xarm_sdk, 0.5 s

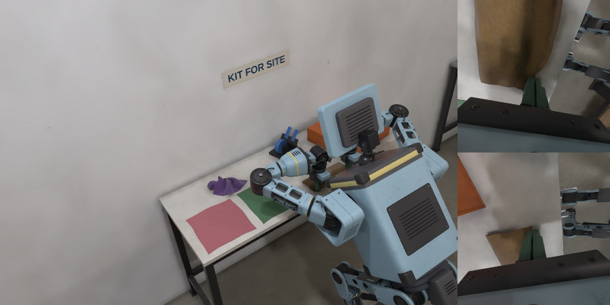R 377 -117 13, 0 0 -100, -100 -4 0, 2. L 362 98 13, 1 1 -100, -100 -1 -1, 2. Base. Camera -668 1016 1213, 75 -34 -56, -49 -86 -13
right.set_servo_cartesian([376.7, -117.2, 13.1, 179.8, 0.2, -87.6])
right.set_gripper_position(12)
left.set_servo_cartesian([362.4, 97.6, 13.2, -179.4, 0.6, -89.3])
left.set_gripper_position(12)
base.move(0.0, 0.0, 0.0)

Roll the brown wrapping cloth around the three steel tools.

right.set_servo_cartesian([404.4, -116.0, 59.5, 179.7, 0.1, -87.6])
right.set_gripper_position(2)
left.set_servo_cartesian([389.8, 98.5, 60.1, -179.0, 0.4, -88.8])
left.set_gripper_position(0)
